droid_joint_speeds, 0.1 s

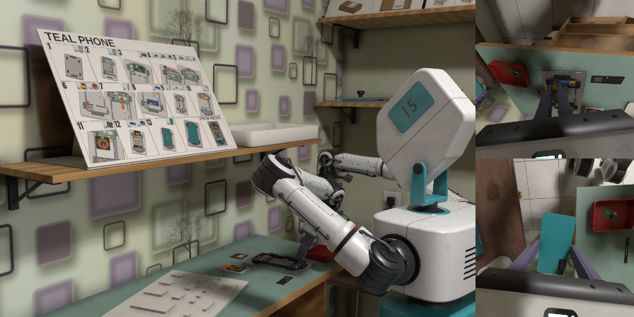R joints 113 23 -115 44 -65 95 -164, 611 -271 55, 0 0 -100, -3 100 0, 78. L joints 126 18 -109 112 -91 66 -63, 476 9 46, 50 -10 -86, -31 91 -28, 12. Torso joints 200. Base. Camera -555 1161 541, 75 -65 -13, -65 -76 1

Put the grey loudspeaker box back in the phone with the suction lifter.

[0.01, 0.02, 0.00, 0.04, 0.00, 0.00, 0.02, 0.46, 0.05, 0.00, 0.09, -0.15, 0.15, 0.09, -0.17, 1.00, 0.000, 0.000, 0.000, 0.00]
